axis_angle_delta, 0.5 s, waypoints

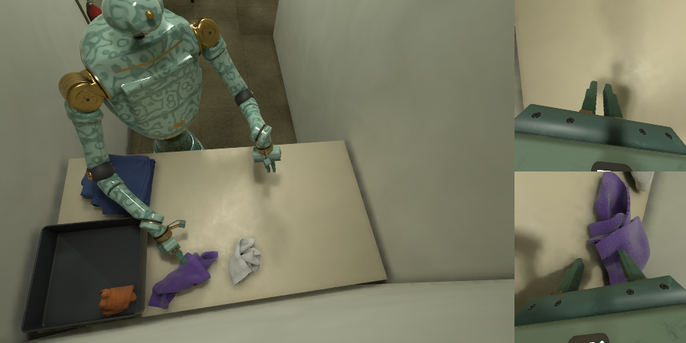R 578 -327 39, 70 0 -71, 71 0 70, 62. L 561 182 179, 43 4 -90, -67 -65 -35, 13. Base. Camera 807 -260 1186, -25 35 -90, 67 74 10

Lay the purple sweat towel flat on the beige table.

right position: 3.3 -0.3 0.2; rotation: 0.72 0.13 -0.68 0.1
left position: 0.0 0.0 0.0
base: 0.0 0.0 0.0
